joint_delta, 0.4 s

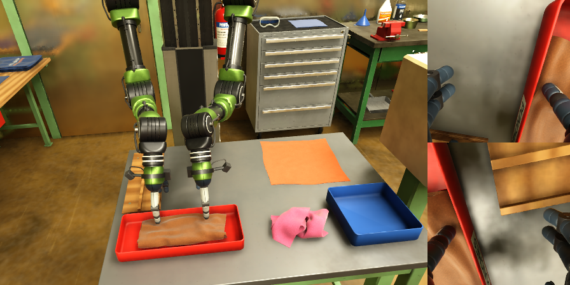R joints -19 26 77 -11 -69 -162, 646 -46 889, -8 0 -100, -100 -3 8, 104, tips 0 -61 146, 12 60 147, -12 60 147. L joints -16 22 83 -15 -73 -155, 629 87 888, -8 -1 -100, 99 15 -8, 104, tips 0 61 145, 12 -60 147, -12 -60 146. Torso joints 658. Base. Camera 1353 162 1560, -84 -4 -54, -3 100 -4

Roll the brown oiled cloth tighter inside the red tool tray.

R504533448501520500500t500500500i500500500m500500500 L508528456504516496501t500500500i500500500m500500500 B500500500
